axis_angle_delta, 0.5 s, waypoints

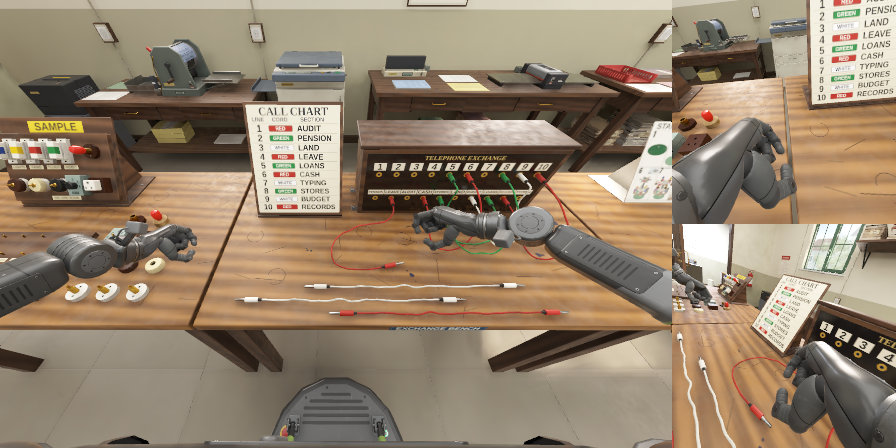R 454 -216 156, 1 52 -85, 77 54 34, 7, tips 17 31 106, 18 63 108, 7 44 74, -10 41 66, -21 39 60. L 452 390 105, 13 -49 -86, -97 -26 0, 7, tips 18 -31 106, 18 -63 108, 6 -43 74, -10 -40 66, -22 -39 59. Base. Head 0 46. Camera 82 2 611, 68 0 -73, 0 -100 0

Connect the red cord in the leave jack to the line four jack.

right position: 0.0 0.0 0.0; gripper: 0.8; thumb: 0.0 0.0 0.0; index: 0.0 0.0 0.0; middle: 0.0 0.0 0.0; ring: 0.0 0.0 0.0; little: 0.0 0.0 0.0
left position: 0.0 0.0 0.0; gripper: 0.7; thumb: 0.0 0.0 0.0; index: 0.0 0.0 0.0; middle: -0.1 0.0 0.0; ring: 0.0 0.0 0.0; little: 0.0 0.0 0.0
base: 0.0 -15.2 0.0
